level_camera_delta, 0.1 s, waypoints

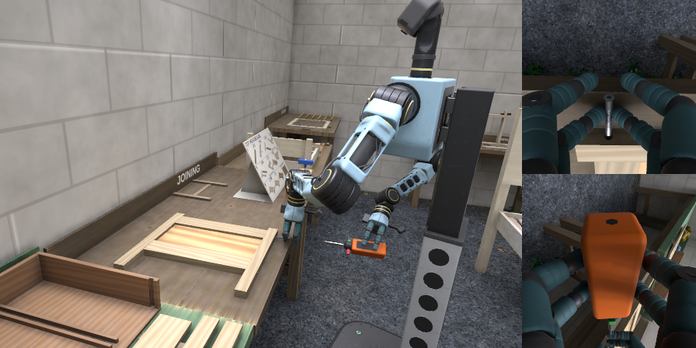R 385 572 1009, -44 56 -70, -15 -82 -56, 34, tips 18 -23 129, 19 27 131, -19 27 131, -19 -23 129. L 132 579 1074, -5 100 1, -26 0 -97, 20, tips 19 18 131, 19 -18 131, -19 -10 129, -19 10 129. Base. Camera 1376, 1 31 95, 100 -4 0

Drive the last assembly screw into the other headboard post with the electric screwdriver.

R500500500500500499486t500538477i501444454m501444454r501551459 L495500501500500500499t500500500i500500499m500501499r500499499 B500500500
